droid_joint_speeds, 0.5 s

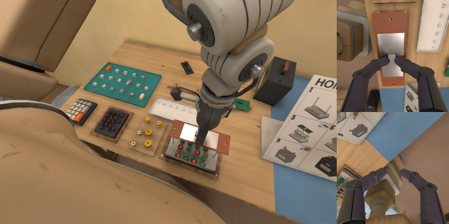R joints 146 39 -123 130 -67 33 -63, 302 -269 221, 0 0 -100, -50 -86 0, 25, tips 0 -21 146, 0 21 147. L joints 125 3 -100 119 -67 25 43, 273 68 172, 0 1 -100, 96 27 0, 8, tips 0 11 146, 0 -14 146. Torso joints 465. Base. Head 35 56. Camera 83 39 522, 46 32 -83, 57 -82 0

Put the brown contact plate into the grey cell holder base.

[0.00, 0.00, 0.00, 0.00, 0.00, 0.00, 0.00, 0.80, 0.000, 0.000, 0.000, 0.000, 0.000, 0.000, -0.01, 0.00, -0.01, 0.05, 0.00, -0.07, 0.03, 1.00, 0.000, 0.000, 0.000, 0.000, 0.000, 0.000, 0.000, 0.000, 0.000, 0.000, 0.00, 0.00]
